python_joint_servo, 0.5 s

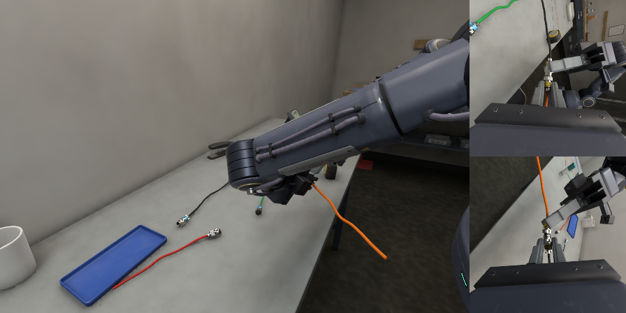R joints 14 45 47 100 -28 18 -102, 524 75 995, 32 74 -59, 51 40 77, 17. L joints 4 43 -8 76 41 89 130, 504 117 997, -24 -85 -47, -38 -36 85, 14. Torso joints 484. Camera 380 627 1275, 49 -78 -40, -85 -53 -2
right.servo_j([0.240, 0.792, 0.823, 1.752, -0.494, 0.307, -1.788])
right.gripper.move(0.017)
left.servo_j([0.065, 0.742, -0.138, 1.334, 0.707, 1.549, 2.265])
left.gripper.move(0.014)
torso.move(0.484)

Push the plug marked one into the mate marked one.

right.servo_j([0.237, 0.802, 0.832, 1.753, -0.491, 0.312, -1.793])
right.gripper.move(0.000)
left.servo_j([0.078, 0.697, -0.143, 1.412, 0.731, 1.493, 2.239])
left.gripper.move(0.000)
